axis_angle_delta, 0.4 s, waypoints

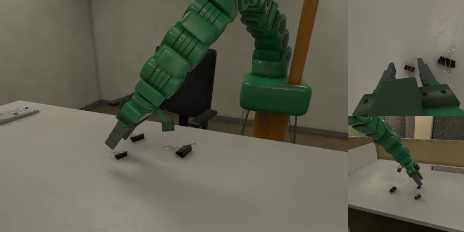R 433 768 808, 57 11 -81, 7 -99 -9, 57. Camera 109 1217 1084, 32 -87 -37, -94 -35 1

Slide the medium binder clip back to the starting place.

position: 0.2 0.0 -3.6; rotation: -0.86 0.34 0.37 0.1
